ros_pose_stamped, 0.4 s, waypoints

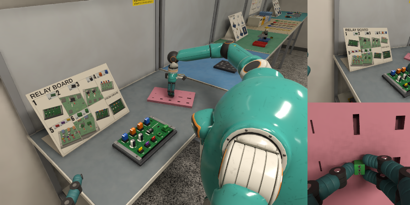R 462 -439 34, -2 2 -100, -20 98 3, 9, tips 0 -13 145, 12 13 146, -12 12 147. L 349 479 326, 76 -64 -7, -64 -77 6, 126, tips 0 75 145, 12 -74 147, -12 -74 147. Base. Camera 61 555 664, 40 -74 -55, -88 -47 -1
right_pose: {position: {x: 0.4616, y: -0.4388, z: 0.0338}, orientation: {x: 0.103, y: -0.995, z: -0.013, w: 0.008}}
right_gripper: {position: 0.0087}
right_thumb: {thumb_x: 0.0000, thumb_y: -0.0131, thumb_z: 0.1454}
right_index: {index_x: 0.0115, index_y: 0.0130, index_z: 0.1464}
right_middle: {middle_x: -0.0115, middle_y: 0.0124, middle_z: 0.1467}
left_pose: {position: {x: 0.3489, y: 0.4786, z: 0.3259}, orientation: {x: 0.694, y: -0.232, z: 0.633, w: 0.251}}
left_gripper: {position: 0.1261}
left_thumb: {thumb_x: 0.0000, thumb_y: 0.0751, thumb_z: 0.1454}
left_index: {index_x: 0.0115, index_y: -0.0741, index_z: 0.1465}
left_middle: {middle_x: -0.0115, middle_y: -0.0741, middle_z: 0.1465}
base: {forward: 0.0000, left: 0.0000, turn_left: 0.000}

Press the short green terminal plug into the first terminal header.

right_pose: {position: {x: 0.4617, y: -0.4389, z: 0.0488}, orientation: {x: 0.103, y: -0.995, z: -0.013, w: 0.008}}
right_gripper: {position: 0.0000}
right_thumb: {thumb_x: 0.0000, thumb_y: -0.0063, thumb_z: 0.1427}
right_index: {index_x: 0.0115, index_y: 0.0093, index_z: 0.1452}
right_middle: {middle_x: -0.0115, middle_y: 0.0077, middle_z: 0.1450}
base: {forward: -0.0002, left: -0.0001, turn_left: 0.000}
